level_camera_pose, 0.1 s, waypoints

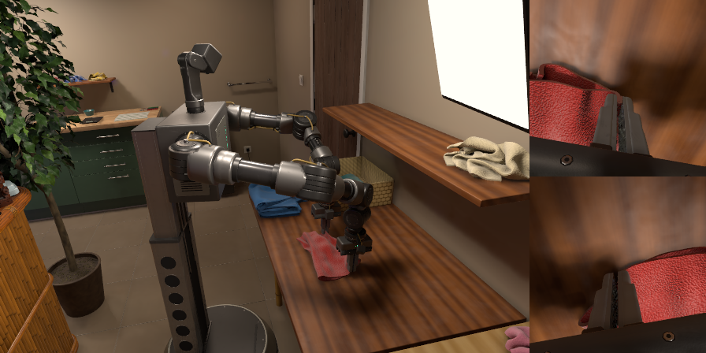R 255 789 980, -5 100 -1, -98 -5 -22, 4. L 201 789 1223, -4 100 -1, 98 5 21, 5. Base. Camera 822, -2 40 92, 100 6 0
R564697495495600499402495478004 L550697556496600499598505521005 B500500500

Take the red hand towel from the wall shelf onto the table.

R562692495495600499403495478006 L549692556495600498597505522000
